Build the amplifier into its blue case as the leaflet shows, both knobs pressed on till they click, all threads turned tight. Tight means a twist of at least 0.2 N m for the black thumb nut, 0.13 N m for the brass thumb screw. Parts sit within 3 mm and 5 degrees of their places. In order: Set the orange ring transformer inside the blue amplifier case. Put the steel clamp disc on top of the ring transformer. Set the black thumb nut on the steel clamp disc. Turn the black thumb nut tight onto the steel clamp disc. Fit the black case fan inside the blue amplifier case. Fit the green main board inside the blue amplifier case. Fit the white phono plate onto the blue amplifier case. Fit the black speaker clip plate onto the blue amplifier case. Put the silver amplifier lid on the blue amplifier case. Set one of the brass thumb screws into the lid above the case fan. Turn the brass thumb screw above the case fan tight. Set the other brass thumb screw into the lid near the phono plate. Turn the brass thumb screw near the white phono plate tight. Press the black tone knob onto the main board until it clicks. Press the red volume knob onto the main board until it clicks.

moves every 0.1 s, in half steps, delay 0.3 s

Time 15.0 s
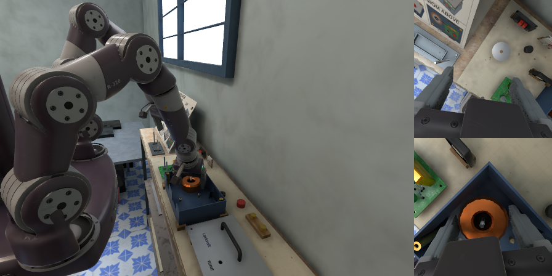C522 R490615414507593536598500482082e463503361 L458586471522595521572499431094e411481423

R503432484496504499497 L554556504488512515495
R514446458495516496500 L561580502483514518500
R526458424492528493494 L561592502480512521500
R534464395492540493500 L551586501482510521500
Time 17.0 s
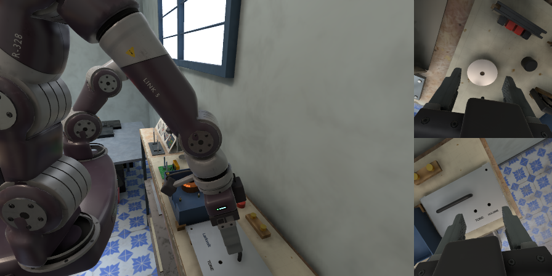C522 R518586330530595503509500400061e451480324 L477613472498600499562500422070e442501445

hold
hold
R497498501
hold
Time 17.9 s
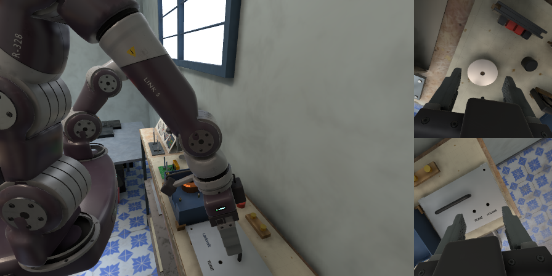C522 R518586330531595502508500400061e451480324 L477613472498600499562500422070e442501445

L498512499
hold
hold
hold
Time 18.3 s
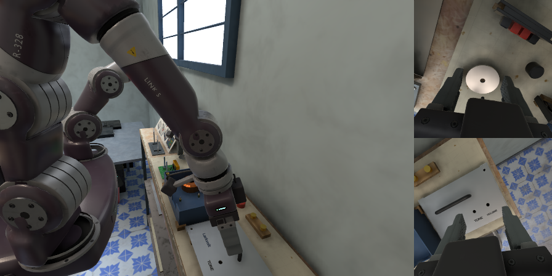C522 R518586330531595502508500400061e451480324 L477618472499600499562500422065e444504446

L498498499500500500481
hold
hold
hold
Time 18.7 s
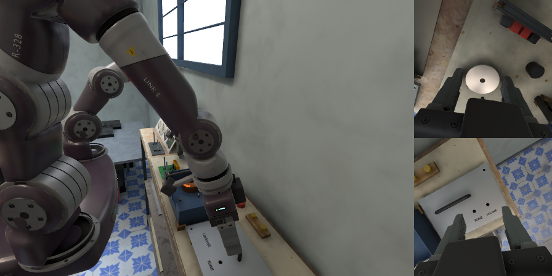C522 R518586329531595502508500400061e451480324 L477618472499600499562500422065e444504446

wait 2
L498484499
L499468496501502498500
L507446479508512488500
L515434457519526477500
L521434427525542471500
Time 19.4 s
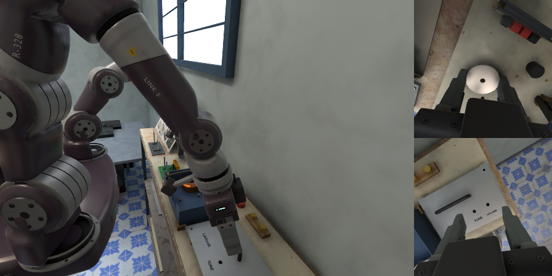C522 R518586330531595502508500400061e451480324 L477618472499600499562500422052e444504446

L527444404525556471500
L530458390521566476500
R500500500 L530470383518570485500
L528480376511572499500
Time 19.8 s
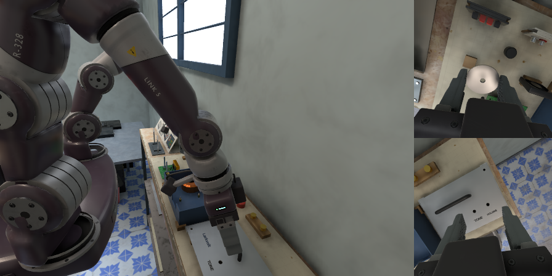C522 R518586330531595502508499400061e451480324 L480606464514598510547502412052e436493435

L523488372506574515500
L519500371500574530500
L515510378497572539500
L511524402494558542500
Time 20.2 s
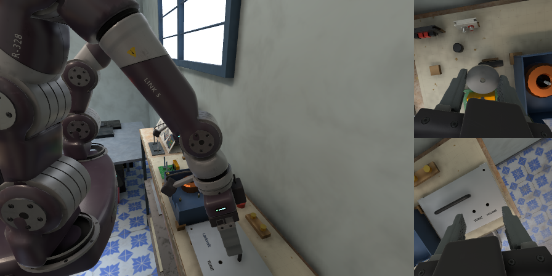C522 R518586329531595502508500400061e451481324 L486599444531594513507511401052e430487421

L505534432496540537500
L499526466497522522500
L498510489
hold
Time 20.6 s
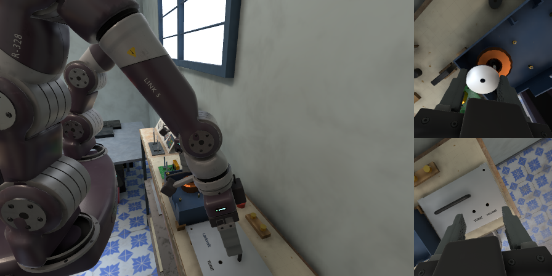C522 R518586329531595502508500400061e451481324 L490600417509600501451505413052e439490413

hold
hold
hold
hold
